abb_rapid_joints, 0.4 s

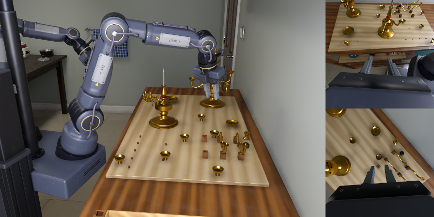R joints 39 4 -22 77 4 67 -41, 299 -627 215, 29 -12 -95, -38 -92 0, 28. L joints -3 22 33 98 7 47 124, 418 -67 229, 7 -68 -73, -99 -11 0, 42. Torso joints 504. Base. Camera -794 -830 581, 87 33 -36, 35 -94 0
T_ROB_R: MoveAbsJ [38.6,4.4,-22.0,77.3,3.6,67.1,-40.9], vmax, fine, tool0;
T_ROB_R: g_MoveTo 28.3;
T_ROB_L: MoveAbsJ [-3.2,22.0,32.9,98.3,6.8,46.9,123.7], vmax, fine, tool0;
T_ROB_L: g_MoveTo 42.3;
Set_torso [503.8];
Set_base [0.0,0.0,0.0];

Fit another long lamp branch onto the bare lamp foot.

T_ROB_R: MoveAbsJ [54.0,18.5,-17.1,66.6,16.6,69.2,-69.5], vmax, fine, tool0;
T_ROB_L: MoveAbsJ [-3.3,21.9,32.9,98.3,6.8,47.0,123.8], vmax, fine, tool0;
